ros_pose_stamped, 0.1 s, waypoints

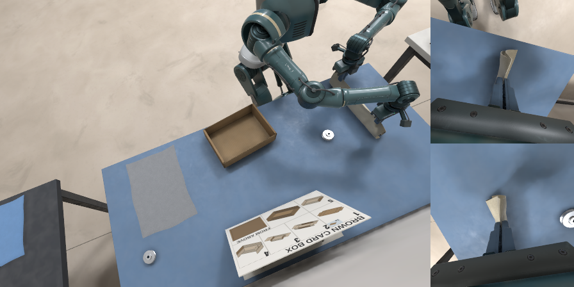R 598 -106 882, 5 10 -99, -44 -89 -11, 2. L 367 6 882, 5 10 -99, 44 89 11, 2. Base. Camera 484 -865 1776, -36 24 -90, 74 67 -11
right_pose: {position: {x: 0.5979, y: -0.1062, z: 0.8820}, orientation: {x: -0.973, y: 0.225, z: -0.013, w: 0.056}}
right_gripper: {position: 0.0023}
left_pose: {position: {x: 0.3670, y: 0.0061, z: 0.8819}, orientation: {x: 0.227, y: 0.972, z: 0.053, w: 0.012}}
left_gripper: {position: 0.0023}
base: {forward: 0.0000, left: 0.0000, turn_left: 0.000}

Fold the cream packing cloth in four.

right_pose: {position: {x: 0.5907, y: -0.1237, z: 0.8664}, orientation: {x: -0.971, y: 0.225, z: -0.018, w: 0.084}}
right_gripper: {position: 0.0041}
left_pose: {position: {x: 0.3589, y: -0.0112, z: 0.8665}, orientation: {x: 0.226, y: 0.972, z: 0.066, w: 0.014}}
left_gripper: {position: 0.0050}
base: {forward: 0.0003, left: 0.0005, turn_left: 0.000}
